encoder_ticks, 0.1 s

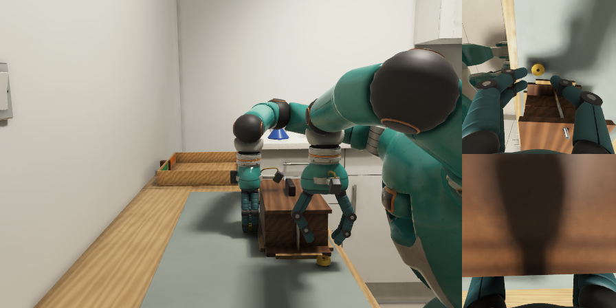R joints 124 54 -81 104 100 -87 -13, 486 -66 858, 0 0 -100, 0 100 0, 36, tips 0 -27 145, 12 26 146, -12 26 147. L joints 142 75 -91 137 -67 78 88, 347 139 902, 0 0 -100, 100 1 0, 36, tips 0 27 145, 12 -26 147, -12 -27 146. Torso joints 343. Base. Camera 512 904 1197, 2 -99 -17, -100 -1 -2
3457,2661,1131,3234,3191,1063,1904,36,0,-27,145,12,26,146,-12,26,147,3668,2900,1007,3607,1282,2940,3055,36,0,27,145,12,-26,147,-12,-27,146,343,0,0,2048

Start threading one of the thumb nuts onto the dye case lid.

3456,2660,1130,3234,3190,1064,1905,26,0,-22,145,12,21,146,-12,21,146,3668,2900,1007,3607,1282,2940,3055,36,0,28,145,12,-26,147,-12,-27,146,343,0,0,2048
